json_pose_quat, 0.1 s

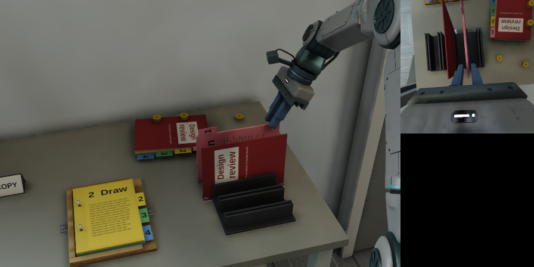R 235 -534 164, 45 15 -88, 31 -95 0, 18. Base. Camera 319 469 848, 7 -81 -59, -100 -7 -2
{"arm": {"position": [0.235, -0.534, 0.164], "rotation": [0.039, -0.958, -0.151, -0.240], "gripper": 0.018}, "base": [0.000, 0.000, 0.000]}

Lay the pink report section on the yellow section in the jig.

{"arm": {"position": [0.235, -0.535, 0.149], "rotation": [0.038, -0.958, -0.151, -0.240]}}
